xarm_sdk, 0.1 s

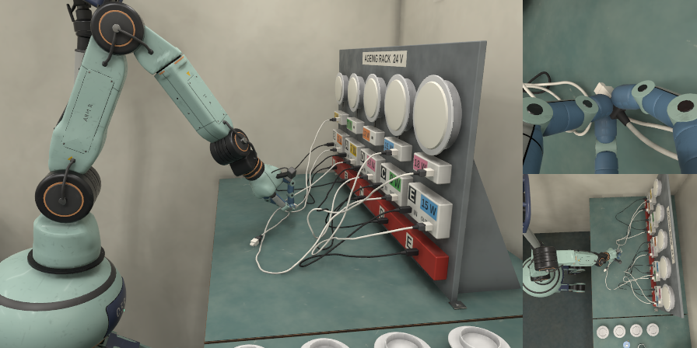R 484 126 858, 60 31 -74, -66 -34 -67, 5, tips 0 -6 141, 13 3 144, -12 3 144. Base. Camera 349 -893 1252, 6 96 -29, 100 -7 -4
arm.set_servo_cartesian([484.0, 126.1, 857.6, -137.7, -0.2, -62.7])
arm.set_gripper_position(29)
arm.move_thumb(0.0, -6.2, 140.8)
arm.move_index(12.8, 3.0, 143.5)
arm.move_middle(-11.6, 2.6, 143.7)
base.move(0.0, 0.0, 0.0)

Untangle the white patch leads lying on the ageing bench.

arm.set_servo_cartesian([484.4, 125.5, 860.3, -137.7, -0.1, -62.7])
arm.set_gripper_position(0)
arm.move_thumb(0.0, -3.3, 139.0)
arm.move_index(-5.2, 0.0, 134.5)
arm.move_middle(6.3, -2.5, 132.8)
base.move(0.1, 0.0, 0.0)
